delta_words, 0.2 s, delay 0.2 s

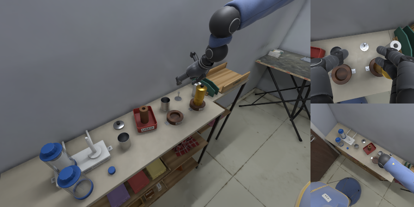R 166 425 644, -22 83 52, 92 1 38, 68, tips 0 -46 176, 15 44 178, -15 45 178. Base. Camera 620, -1 68 74, 100 1 0

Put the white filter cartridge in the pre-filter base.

R right 74 down 24 away 55 tipnear 5 cw 17 tipright 2 open 1t500500500i500500500m500500500 B500500500
